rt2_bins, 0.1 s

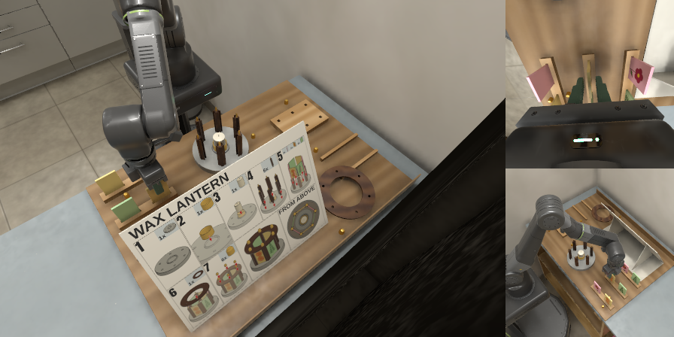R 481 -285 92, 0 1 -100, 100 0 0, 22. Base. Camera 944 -339 760, -44 35 -83, 61 79 1

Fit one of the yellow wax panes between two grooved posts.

0 128 128 128 128 128 128 255 128 128 128
